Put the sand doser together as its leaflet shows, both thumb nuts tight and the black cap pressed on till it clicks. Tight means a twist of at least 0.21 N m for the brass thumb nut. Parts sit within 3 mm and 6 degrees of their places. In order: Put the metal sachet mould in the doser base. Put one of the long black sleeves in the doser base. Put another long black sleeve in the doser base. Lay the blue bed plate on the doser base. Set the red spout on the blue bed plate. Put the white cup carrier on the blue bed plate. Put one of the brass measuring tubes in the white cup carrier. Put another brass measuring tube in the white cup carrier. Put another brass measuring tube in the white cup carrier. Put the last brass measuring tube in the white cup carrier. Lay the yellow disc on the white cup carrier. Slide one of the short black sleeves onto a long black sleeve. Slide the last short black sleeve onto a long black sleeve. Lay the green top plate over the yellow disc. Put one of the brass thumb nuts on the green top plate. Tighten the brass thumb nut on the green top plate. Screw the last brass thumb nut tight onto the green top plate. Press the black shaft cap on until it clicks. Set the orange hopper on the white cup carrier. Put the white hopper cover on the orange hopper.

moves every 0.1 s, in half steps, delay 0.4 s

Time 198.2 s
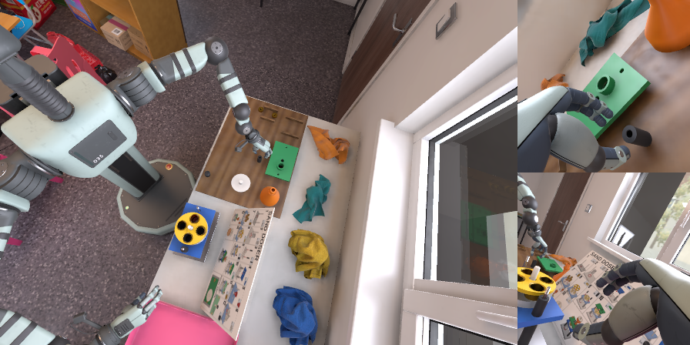C569 R438705222528575560582449525050t513508605i520571605m505571605r492534555e352657224 L529748363499600499404500527036t513485604i520436605m505436605r492466555e478657420

L498498499
hold
L497498500
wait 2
L498514499500500497500
L498530499
L498534499
L498530499
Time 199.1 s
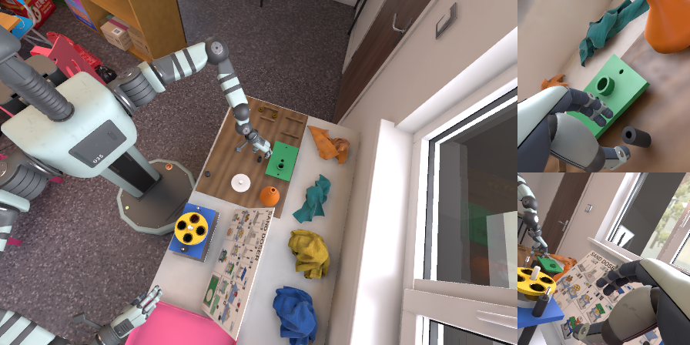C569 R438704222528575560582449525050t513508605i520571605m505571605r492534555e352657224 L529748363500600499404500527036t513485604i520436605m505436605r492466555e479657420

L498526499
L497522500
L497512500
hold
hold
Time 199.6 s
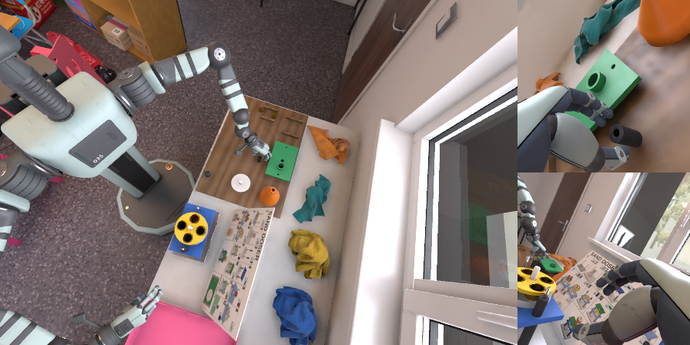C569 R438704222528575560582449525050t513508605i520571605m505571605r492534555e352657224 L529755362501600499404501527036t513485604i520436605m505436605r492466555e481659416

hold
Lt500497500i500503500m500503500
Lt500495500i500505500m500505500
hold
Lt500496500i500505500m500505500
Lt500497500i500504500m500505500
Lt500497500i500504500m500505500
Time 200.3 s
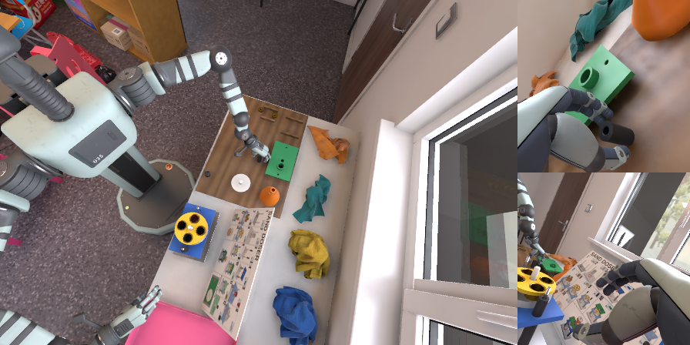C569 R438704222528575560582449525050t513508605i520571605m505571605r492534555e352657224 L529758362501600499404501527035t513485604i520437605m505437605r492466555e482660414

Lt500497500i500505500m500505500
Lt500496500m500505500
Lt500496500i500505500m500505500
Lt500501500i500505500m500499500
Lt500497499i499501499m500502499
